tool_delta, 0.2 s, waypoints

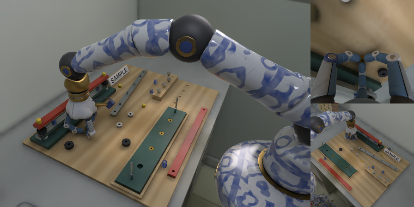R -201 549 538, 0 100 -1, -35 0 -94, 11, tips 0 -13 132, 12 7 132, -11 6 132. Base. Camera 564, 4 61 79, 100 -6 0

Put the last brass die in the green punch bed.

R506502481500500500489t500502498i497499497m504499498 B500500500
